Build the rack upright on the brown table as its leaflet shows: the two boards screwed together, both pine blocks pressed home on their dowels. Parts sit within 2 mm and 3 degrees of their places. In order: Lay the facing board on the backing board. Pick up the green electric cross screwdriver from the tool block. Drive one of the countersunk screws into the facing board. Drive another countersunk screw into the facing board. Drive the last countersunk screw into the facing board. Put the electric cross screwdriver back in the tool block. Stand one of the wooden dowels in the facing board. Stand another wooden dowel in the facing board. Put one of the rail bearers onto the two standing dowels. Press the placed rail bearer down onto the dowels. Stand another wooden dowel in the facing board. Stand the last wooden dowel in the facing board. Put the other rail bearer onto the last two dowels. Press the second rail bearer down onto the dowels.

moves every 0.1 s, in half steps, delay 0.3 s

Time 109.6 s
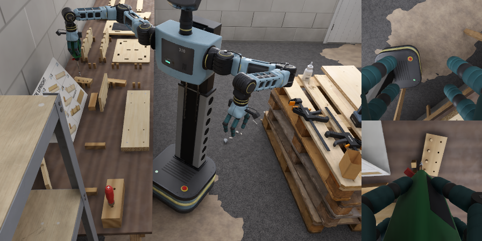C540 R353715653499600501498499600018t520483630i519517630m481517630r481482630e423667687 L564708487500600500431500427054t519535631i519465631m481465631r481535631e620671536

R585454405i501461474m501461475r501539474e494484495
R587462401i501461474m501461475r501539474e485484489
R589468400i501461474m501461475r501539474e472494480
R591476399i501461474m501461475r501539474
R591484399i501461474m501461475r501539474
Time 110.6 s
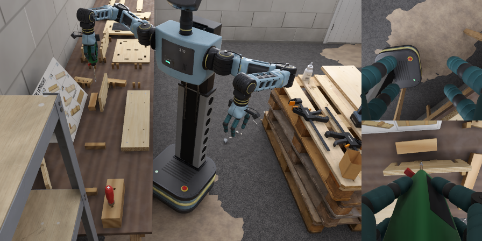C540 R392701608499600501498499600018t520483630i519517630m481517630r481482630e412667678 L564708487500600500431500427054t519535631i519465631m481465631r481535631e620672536

R591498399i501461474m501461475r501539474
R591500399i501461474m501461475r501539474
R593502399i501461474m501461475r501539474
R593506399i501461474m501461475r501539474e458510354
R593510399i501461474m502461475r501539474e474496357 Le498498501
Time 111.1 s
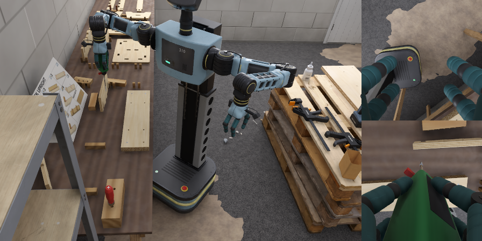C540 R409701588499600501498499600018t520483630i519517630m481517630r481482630e396671656 L564708487500600500431500427054t519535631i519465631m481465631r481535631e620672536

R592518400i501461474m502461475r501539474e490480366 Le499498498
R589524404i501461474m502461475r501539474e501484368
R588532405i501461474m502461475r502539474e512494370
R586538407i501461474m502461475r502539474e522506373
R586544407i501461474m502461475r502539474e531512376
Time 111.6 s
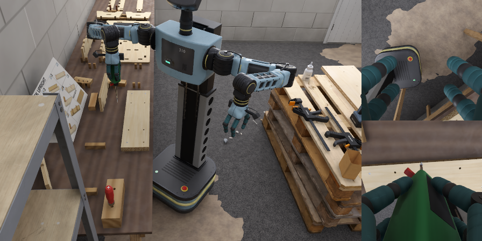C540 R430704564500600501498499600018t520483630i519517630m481517630r481482630e391671625 L564709487500600500431500427054t519535631i519465631m481465631r481535631e620671537

R586546407i502461474m502461475r502539474e540510382
R585548408i502461474m502461475r502539474
R585546408i502461474m502461475r502539474
R582544412i502461474m502461475r502539474
R577542418i502461474m502461475r502539474
